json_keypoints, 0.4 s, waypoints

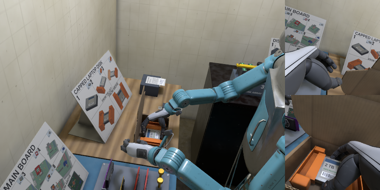R 556 37 42, -5 45 -89, 100 5 -3, 64, tips 8 6 124, 21 84 125, 5 86 126. L 594 223 161, 39 -77 -50, -89 -45 0, 26, tips 15 -26 124, 21 -67 125, 4 -67 125. Base. Camera 390 929 939, 20 -78 -59, -95 -30 7
{"right": {"points": [561.8, -16.5, 149.2, 513.9, 34.9, 43.3, 597.3, 39.3, 40.6], "thumb": [8.2, 6.1, 123.9], "index": [21.5, 83.5, 125.4], "middle": [4.8, 85.8, 125.5]}, "left": {"points": [547.8, 315.3, 221.0, 573.7, 212.3, 160.5, 615.0, 233.0, 160.5], "thumb": [15.2, -25.9, 124.5], "index": [21.0, -67.3, 125.2], "middle": [4.3, -67.0, 125.4]}, "base": [0.0, 0.0, 0.000]}

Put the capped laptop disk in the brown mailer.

{"right": {"points": [563.5, -16.8, 136.7, 523.3, 35.0, 30.5, 591.8, 38.5, 28.4], "thumb": [11.3, 27.1, 122.9], "index": [21.5, 70.5, 124.4], "middle": [4.8, 77.8, 124.5]}, "left": {"points": [547.7, 315.2, 221.1, 573.6, 212.2, 160.6, 614.8, 232.9, 160.6], "thumb": [15.4, -25.5, 124.4], "index": [21.0, -67.4, 125.2], "middle": [4.3, -66.9, 125.4]}, "base": [0.1, -0.1, 0.000]}
